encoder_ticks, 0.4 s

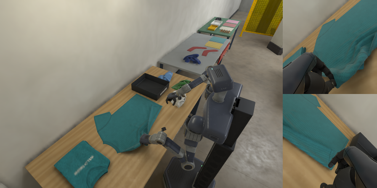R joints 66 96 -102 130 52 -59 68, 404 -182 953, 0 0 -100, 98 18 0, 26, tips 15 19 124, 15 75 126, 7 44 74, -10 40 66, -21 39 59. L joints 105 7 -77 132 24 -94 -16, 375 293 914, 8 0 -100, -100 1 -8, 0, tips 16 -41 122, 16 -54 124, 7 -45 63, -10 -43 56, -22 -42 51. Torso joints 571. Base. Camera 11 873 1987, 44 -63 -64, -82 -57 0
2794,3136,891,3532,2639,1379,2820,26,15,19,124,15,75,126,7,44,74,-10,40,66,-21,39,59,3244,2129,1174,3549,2323,981,1864,0,16,-41,122,16,-54,124,7,-45,63,-10,-43,56,-22,-42,51,571,0,0,2048

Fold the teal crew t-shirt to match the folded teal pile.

2795,3135,889,3533,2635,1379,2821,26,16,19,124,15,75,126,7,44,74,-10,40,66,-21,39,60,3218,1846,1377,3594,2234,952,1553,0,20,-73,104,24,-22,104,7,-45,63,-10,-43,56,-21,-41,52,572,0,0,2048
